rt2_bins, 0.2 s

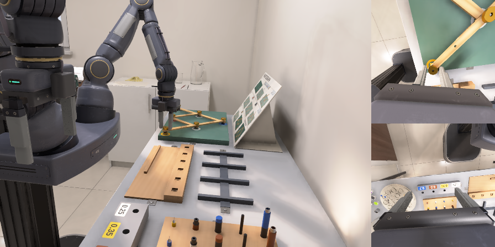R 268 -420 255, 0 0 -100, 0 100 0, 110. L 320 263 59, 0 0 -100, 98 -22 0, 31. Base. Camera 543 -799 430, -12 94 -31, 99 14 4

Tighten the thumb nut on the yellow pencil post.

0 128 128 128 128 128 128 0 128 128 127 128 128 209 183 128 128 128
